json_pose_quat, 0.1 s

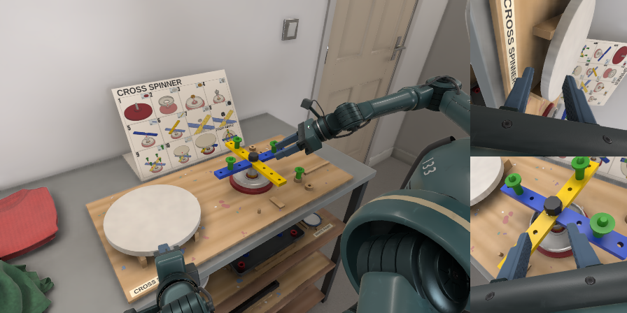R 509 -17 143, 57 56 -60, 70 -71 0, 47. L 402 401 68, 88 -21 -43, 42 -10 90, 38. Base. Camera 2 531 588, 67 -51 -54, -59 -81 3
{"right": {"position": [0.509, -0.017, 0.143], "rotation": [0.170, -0.828, -0.340, -0.412], "gripper": 0.047}, "left": {"position": [0.402, 0.401, 0.068], "rotation": [0.418, 0.664, 0.526, 0.329], "gripper": 0.038}, "base": [0.000, 0.000, 0.000]}

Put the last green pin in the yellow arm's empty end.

{"right": {"position": [0.493, -0.060, 0.124], "rotation": [0.171, -0.826, -0.343, -0.414]}, "left": {"rotation": [0.417, 0.664, 0.527, 0.328]}}
